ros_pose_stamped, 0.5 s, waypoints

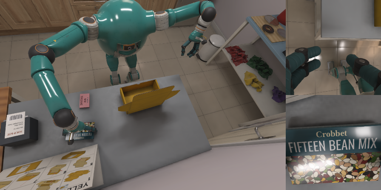R 631 -402 19, 6 -2 -100, -23 -97 0, 126, tips 0 -78 143, 12 77 144, -12 77 144. L 362 325 167, 30 -26 -92, -8 -97 25, 40, tips 0 29 145, 12 -27 146, -12 -28 146. Base. Camera 810 -226 798, -35 26 -90, 31 94 15
right_pose: {position: {x: 0.6314, y: -0.4024, z: 0.0185}, orientation: {x: 0.993, y: -0.118, z: 0.030, w: 0.006}}
right_gripper: {position: 0.1261}
right_thumb: {thumb_x: 0.0000, thumb_y: -0.0776, thumb_z: 0.1433}
right_index: {index_x: 0.0115, index_y: 0.0768, index_z: 0.1444}
right_middle: {middle_x: -0.0115, middle_y: 0.0771, middle_z: 0.1442}
left_pose: {position: {x: 0.3616, y: 0.3247, z: 0.1671}, orientation: {x: 0.979, y: -0.020, z: 0.156, w: 0.129}}
left_gripper: {position: 0.0396}
left_thumb: {thumb_x: 0.0000, thumb_y: 0.0291, thumb_z: 0.1451}
left_index: {index_x: 0.0115, index_y: -0.0272, index_z: 0.1462}
left_middle: {middle_x: -0.0115, middle_y: -0.0280, middle_z: 0.1463}
base: {forward: 0.0000, left: 0.0000, turn_left: 0.000}

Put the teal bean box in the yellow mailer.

right_pose: {position: {x: 0.6106, y: -0.3883, z: 0.1074}, orientation: {x: 0.993, y: -0.113, z: 0.031, w: 0.004}}
right_gripper: {position: 0.1226}
right_thumb: {thumb_x: 0.0000, thumb_y: -0.0623, thumb_z: 0.1484}
right_index: {index_x: 0.0115, index_y: 0.0636, index_z: 0.1491}
right_middle: {middle_x: -0.0115, middle_y: 0.0636, middle_z: 0.1489}
left_pose: {position: {x: 0.3615, y: 0.3249, z: 0.1672}, orientation: {x: 0.979, y: -0.020, z: 0.156, w: 0.129}}
left_gripper: {position: 0.0401}
left_thumb: {thumb_x: 0.0000, thumb_y: 0.0299, thumb_z: 0.1458}
left_index: {index_x: 0.0115, index_y: -0.0275, index_z: 0.1462}
left_middle: {middle_x: -0.0115, middle_y: -0.0275, middle_z: 0.1463}
base: {forward: -0.0001, left: -0.0008, turn_left: 0.000}
